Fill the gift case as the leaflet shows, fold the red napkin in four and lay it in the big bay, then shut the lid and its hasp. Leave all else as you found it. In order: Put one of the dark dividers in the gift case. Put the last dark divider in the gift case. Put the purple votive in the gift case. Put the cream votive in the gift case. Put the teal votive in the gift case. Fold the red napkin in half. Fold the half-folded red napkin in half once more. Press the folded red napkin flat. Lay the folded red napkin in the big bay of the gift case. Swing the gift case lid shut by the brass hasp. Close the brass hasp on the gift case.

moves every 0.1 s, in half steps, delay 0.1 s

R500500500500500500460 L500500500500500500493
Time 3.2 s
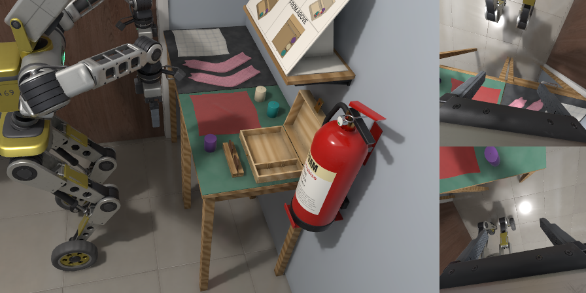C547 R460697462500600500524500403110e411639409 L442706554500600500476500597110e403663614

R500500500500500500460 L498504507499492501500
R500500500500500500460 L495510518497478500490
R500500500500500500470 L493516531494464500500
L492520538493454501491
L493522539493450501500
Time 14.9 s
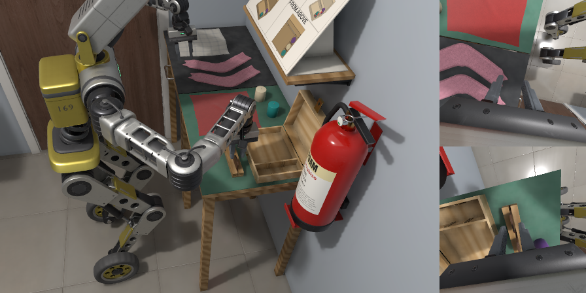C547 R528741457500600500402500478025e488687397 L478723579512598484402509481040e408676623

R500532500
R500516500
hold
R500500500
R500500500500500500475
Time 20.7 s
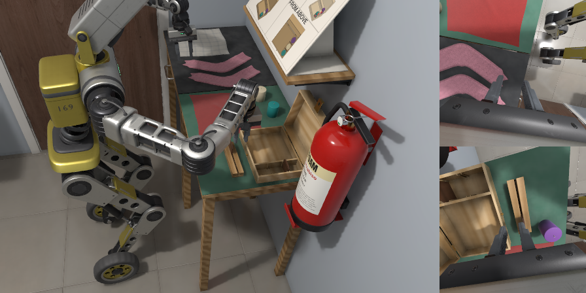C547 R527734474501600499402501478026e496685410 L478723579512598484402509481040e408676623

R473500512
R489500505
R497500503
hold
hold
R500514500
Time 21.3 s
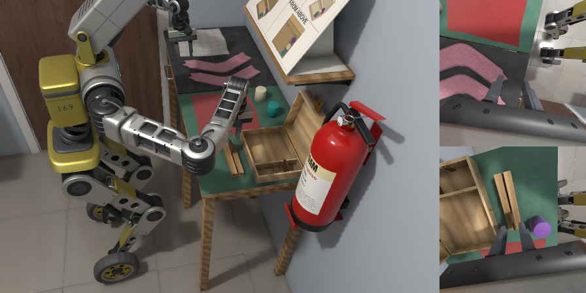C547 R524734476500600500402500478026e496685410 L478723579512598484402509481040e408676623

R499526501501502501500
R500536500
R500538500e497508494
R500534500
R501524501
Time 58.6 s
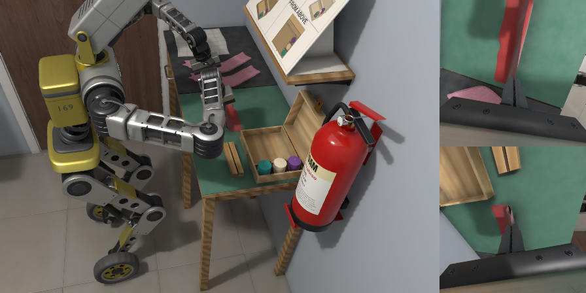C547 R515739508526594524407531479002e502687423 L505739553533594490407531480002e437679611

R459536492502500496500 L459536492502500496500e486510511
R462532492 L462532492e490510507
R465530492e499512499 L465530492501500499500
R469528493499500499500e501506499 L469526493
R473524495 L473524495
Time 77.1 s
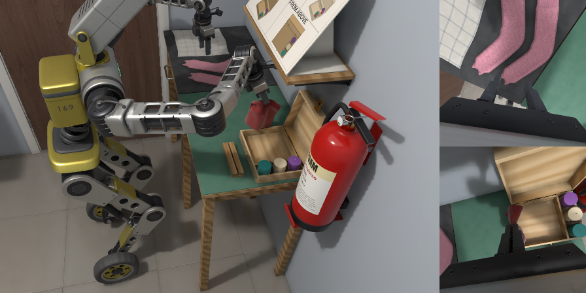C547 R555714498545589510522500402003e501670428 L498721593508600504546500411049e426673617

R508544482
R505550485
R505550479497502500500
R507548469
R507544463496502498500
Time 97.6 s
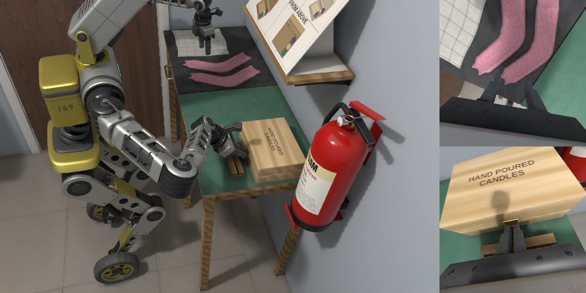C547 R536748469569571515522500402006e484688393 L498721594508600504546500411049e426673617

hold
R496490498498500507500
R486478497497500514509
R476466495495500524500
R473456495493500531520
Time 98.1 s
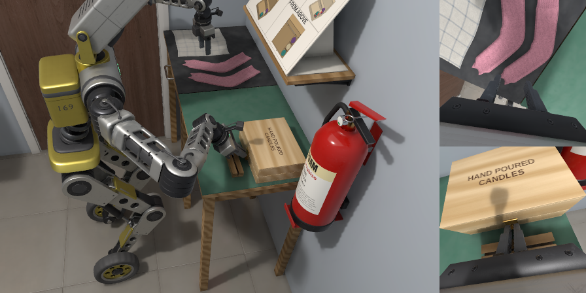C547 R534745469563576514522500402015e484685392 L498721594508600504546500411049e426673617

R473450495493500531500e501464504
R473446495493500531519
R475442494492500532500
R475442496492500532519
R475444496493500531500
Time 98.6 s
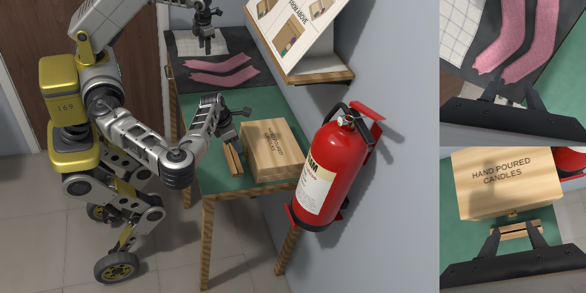C547 R527730467538592508522500402068e485677394 L498721594508600504546500411049e426672617

R476446495493500531507
R482458495495500524500
R489474497497500514500
R496488498498500507500
hold
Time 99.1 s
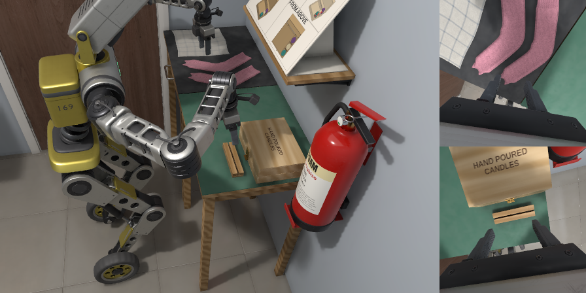C547 R522719466517598504522500402080e486673397 L498721594508600504546500411049e426672617

R500500500
hold
hold
hold
hold
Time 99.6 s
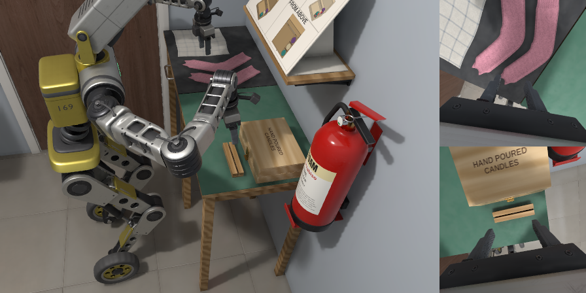C547 R522719466517598504522500402080e486673397 L498721594508600504546500411049e426672617

hold
hold
hold
hold
hold
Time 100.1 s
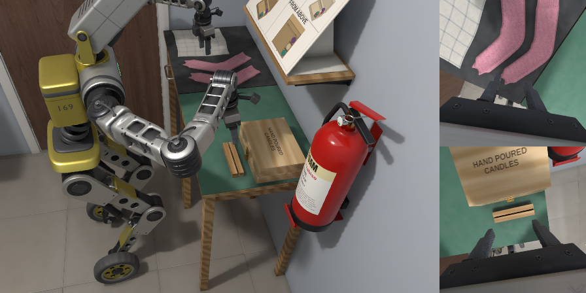C547 R522719466517598504522500402080e486673397 L498721594508600504546500411049e426672617

done
